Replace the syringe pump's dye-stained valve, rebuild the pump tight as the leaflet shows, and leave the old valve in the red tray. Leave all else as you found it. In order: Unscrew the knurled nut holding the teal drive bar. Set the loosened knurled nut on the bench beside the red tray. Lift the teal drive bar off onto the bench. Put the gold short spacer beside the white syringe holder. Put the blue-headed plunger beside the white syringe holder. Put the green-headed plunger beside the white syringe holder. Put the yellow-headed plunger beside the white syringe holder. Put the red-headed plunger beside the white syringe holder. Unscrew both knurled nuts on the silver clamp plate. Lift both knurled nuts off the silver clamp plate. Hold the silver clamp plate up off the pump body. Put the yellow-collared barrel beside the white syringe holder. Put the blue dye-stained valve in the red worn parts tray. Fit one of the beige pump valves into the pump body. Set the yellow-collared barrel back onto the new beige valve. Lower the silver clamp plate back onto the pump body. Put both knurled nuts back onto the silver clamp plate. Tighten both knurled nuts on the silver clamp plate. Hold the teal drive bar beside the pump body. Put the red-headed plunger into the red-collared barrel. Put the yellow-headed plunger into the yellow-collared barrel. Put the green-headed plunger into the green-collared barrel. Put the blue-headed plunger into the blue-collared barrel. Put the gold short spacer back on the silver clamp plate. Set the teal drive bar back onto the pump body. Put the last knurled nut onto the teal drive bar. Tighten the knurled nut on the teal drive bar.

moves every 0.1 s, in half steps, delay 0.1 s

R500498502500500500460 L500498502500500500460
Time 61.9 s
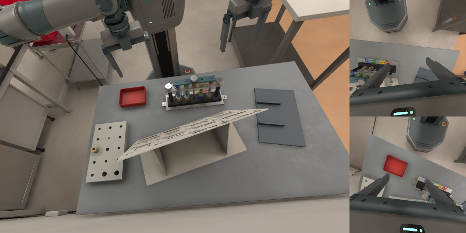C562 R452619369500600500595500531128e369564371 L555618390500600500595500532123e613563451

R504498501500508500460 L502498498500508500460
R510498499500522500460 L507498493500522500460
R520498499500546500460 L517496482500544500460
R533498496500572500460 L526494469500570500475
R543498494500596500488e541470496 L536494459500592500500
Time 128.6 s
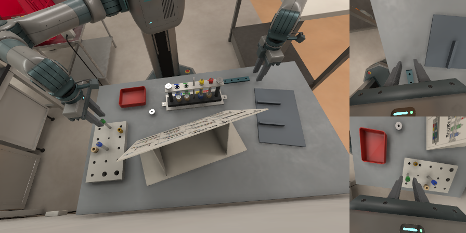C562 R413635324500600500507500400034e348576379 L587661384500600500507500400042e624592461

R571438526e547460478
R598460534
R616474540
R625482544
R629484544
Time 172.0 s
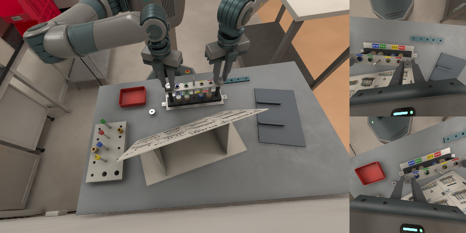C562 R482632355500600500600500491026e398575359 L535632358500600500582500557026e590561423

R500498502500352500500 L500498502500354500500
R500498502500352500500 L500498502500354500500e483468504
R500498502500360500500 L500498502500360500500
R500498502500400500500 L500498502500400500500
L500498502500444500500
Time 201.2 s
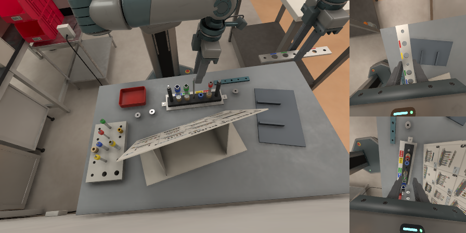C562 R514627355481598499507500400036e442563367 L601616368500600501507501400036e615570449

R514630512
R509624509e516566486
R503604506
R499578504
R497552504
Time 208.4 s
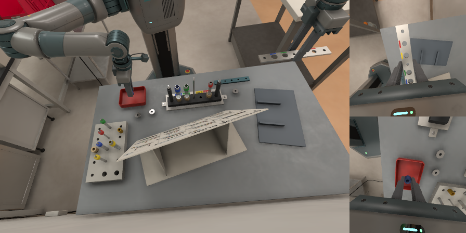C562 R433656366481598499506500400022e362575370 L600616368500600501507501400036e615570449

R498534502
R500520502
R500508502
hold
hold
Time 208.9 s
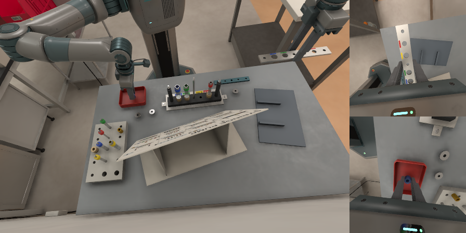C562 R433659366481598499506500400022e363577370 L600616368500600501507501400036e615570449

R500500502500500500514
hold
hold
hold
R498488502
R498472502
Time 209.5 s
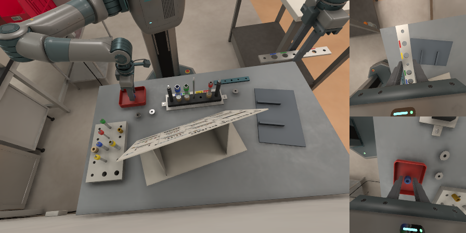C562 R433659366481598499506500400036e363577370 L600616368500600501507501400036e615570449

R490454497
R475436489
R449436473
R420450453
R400470434e423508548
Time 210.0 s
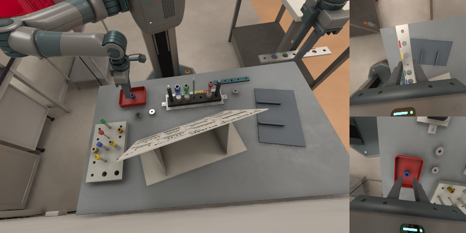C562 R428650363481598499506500400036e355574375 L600616368500600501507501400036e615570449

R392482416
R396486405
R407486396
R421486386
R434486378498498502500e507504493
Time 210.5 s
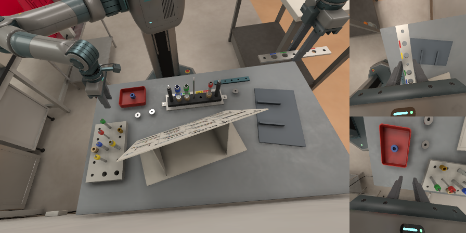C562 R406646342482598500506501400036e344577382 L600616368500600501507501400036e615570449

R450486368e529494478
R466486364
R483486360
R497486360
R508498370
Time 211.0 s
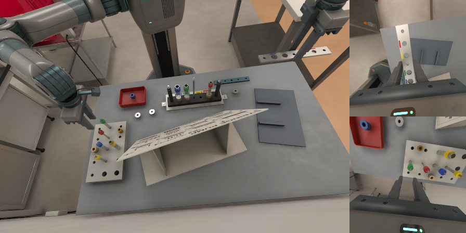C562 R399643314482598500506501400036e352576376 L600616368500600501507501400036e615570449

R515516389
R515532419
R513538451
R507534477
R505524493
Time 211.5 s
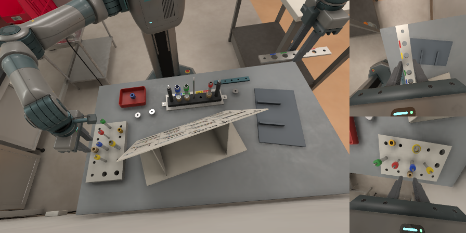C562 R401648298481598500507501400036e364579368 L600616368500600501507501400036e615570449

R502512498
hold
hold
hold
hold
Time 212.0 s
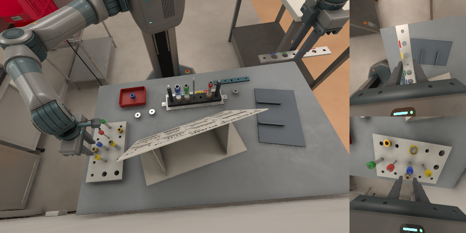C562 R401650297481598499507500400036e365580368 L600616368500600501507501400036e615570449

R499518504
R499536504
R499538504
R500524502
hold
R500502502
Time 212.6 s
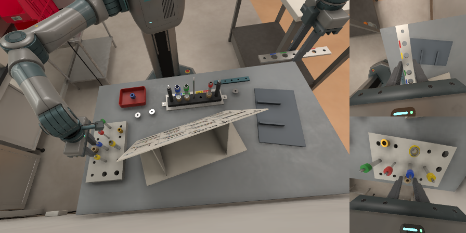C562 R401656298481598499507500400036e364583368 L600616368500600501507501400036e615570449

hold
R500498502500500500464
Re511496495
hold
hold
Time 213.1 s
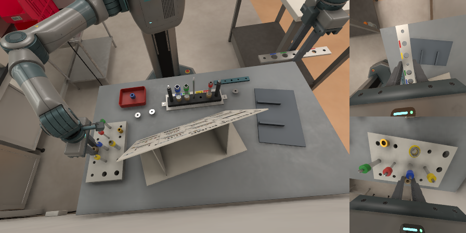C562 R401656298481598499507500400023e365582368 L600616368500600501507501400036e615570449

R500498502
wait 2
R500482502
R500462502
R503428505
R507402507
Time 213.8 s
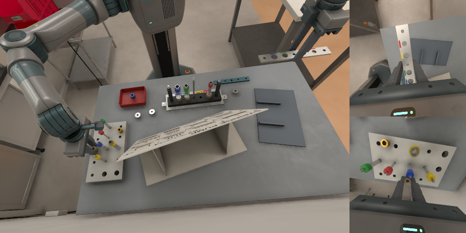C562 R402651298481598499507500400023e365580368 L600616368500600501507501400036e615570449

R518380513
R533374521
R558386534
R581408545e543448496
R601438556
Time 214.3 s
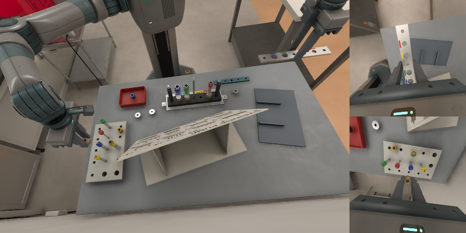C562 R408630301481598498507500400023e368569369 L600616368500600501507501400036e615570449

R615460562
R622474567
R624480568
R626480568
R626480568e577476484
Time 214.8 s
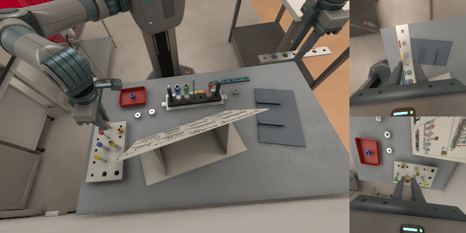C562 R435622315480598498507499400023e379564367 L600616368500600501507501400036e615570449

R626480570e581474487
R626480570e586474490
R624480570
R624480568
R624480568
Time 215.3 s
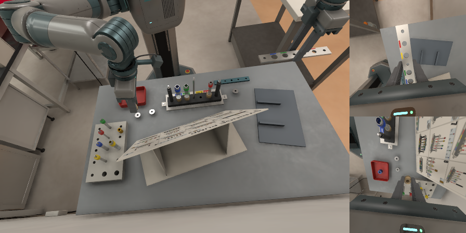C562 R461618328480598498507500400023e396558365 L600616368500600501507501400036e615570449

R624480568
R624480568
R624482568e610482509
R624482568
R624480568
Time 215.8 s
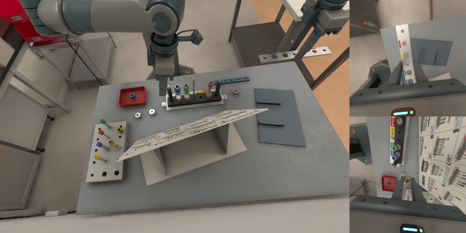C562 R487615342480598499507500400023e418554366 L601616368500600501507501400036e615570449

R622482569
R620488567
R605508559
R588534549
R560570535
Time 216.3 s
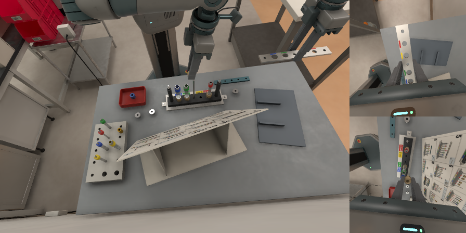C562 R509614353480598499507500400023e440553370 L601616368500600501507501400036e615570449

R533602521
R516626512e519562480
R507634507
R503628506
R501614504
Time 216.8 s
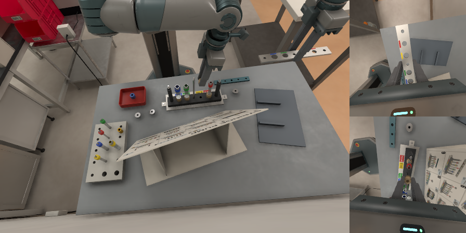C562 R516639357480598499507500400023e445565367 L600616368500600501507501400036e615570449

R499590504
R498564502
R498538502
R498520502
R498508502
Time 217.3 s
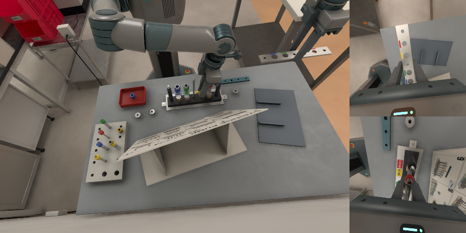C562 R517652357481598499507500400023e446572365 L601616368500600501507501400036e615570449

hold
hold
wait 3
R496498499
R494498499
hold
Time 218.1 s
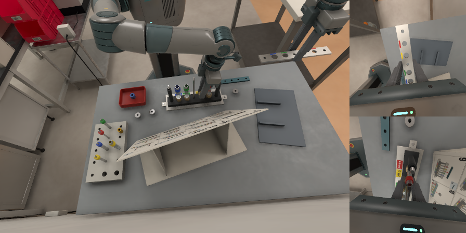C562 R517653357481598499507500400023e445573365 L601616368500600501507501400036e615570449

R496498501
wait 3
R498502502
R498510502
R498518502
R498516502
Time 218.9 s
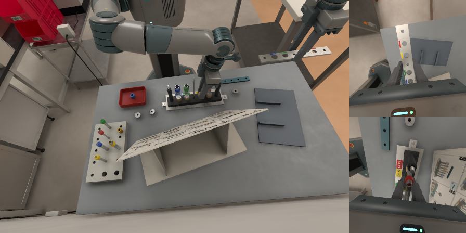C562 R516655357481598499507500400023e445574364 L601616368500600501507501400036e615570449

R498512502
hold
hold
hold
R498498502500500500513
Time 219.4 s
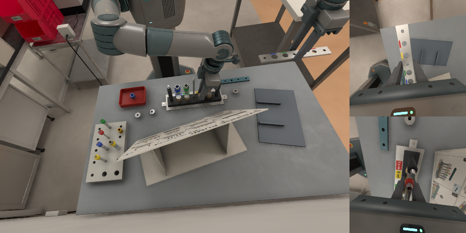C562 R516656357481598498507500400023e445575364 L601616368500600501507501400036e615570449

hold
hold
hold
R496490501
R496474501
R496446501500500500504
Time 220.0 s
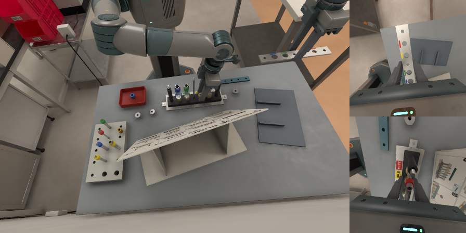C562 R516654357481598499507500400036e445574364 L601616368500600501507501400036e615570449

R496414499
R494388499500500498500
R490372497
R485366494
R479366491e485432522
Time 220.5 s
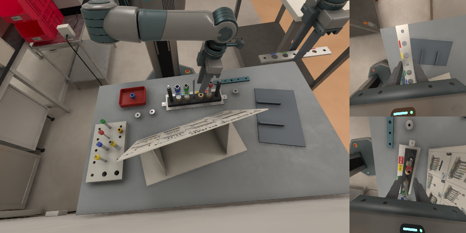C562 R515634356481598499507500400040e443563367 L601616368500600501507501400036e615570449

R464386481500500498500
R444414468
R420448453501500496500
R399478440501500494500
R389496430501500494500
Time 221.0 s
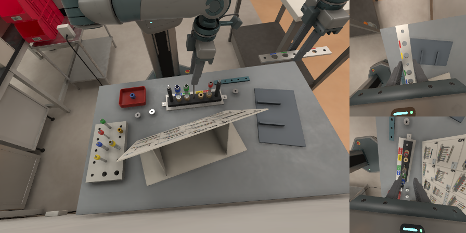C562 R504617349484599499507500400040e431555367 L601616368500600501507501400036e615570449

R383506427501500494500
R383510427501500494500
R383510429501500492500
R383512427e400522492
R381512427499500494500e404522497
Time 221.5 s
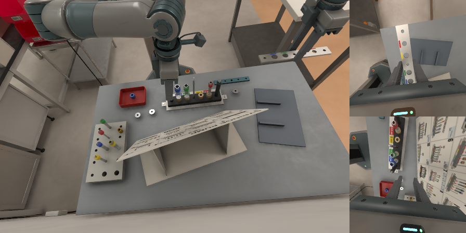C562 R478620332489599500507500400040e407559363 L601616368500600501507501400036e615570449

R381512427499500494500e409522500
R381510427499500492500
R383510427
R381510427501500494500
R383510427501500494500
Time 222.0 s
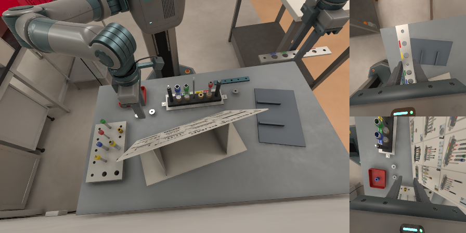C562 R454622316494600500507500400040e388564364 L600616368500600501507501400036e615570449

R383510427499502492500
R385512428499502494500
R387514430499500494500
R401526440e469522504
R423544455499500496500
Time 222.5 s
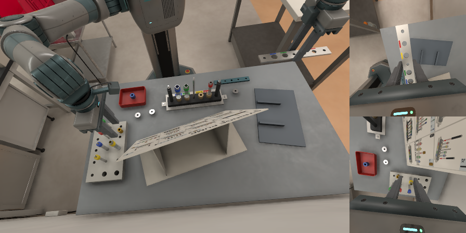C562 R433625303499600500507500400040e376569366 L600616368500600501507501400036e615570449

R452554471
R474552486
R489538494
R496524501
R500512502
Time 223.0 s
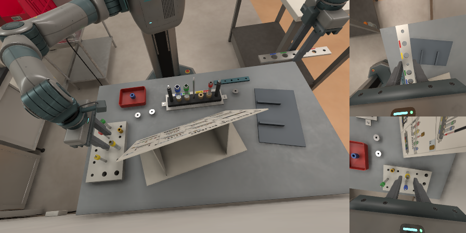C562 R426635299500600500507500400040e373574366 L600616368500600501507501400036e615570449

hold
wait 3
R499498504
R499500504
R499506504
R500514502
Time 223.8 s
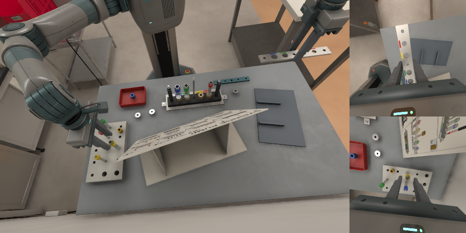C562 R427636299500600500507500400040e373575366 L600616368500600501507501400036e615570449

R500526502
R500536502
R500542502
R500536502
R499524504
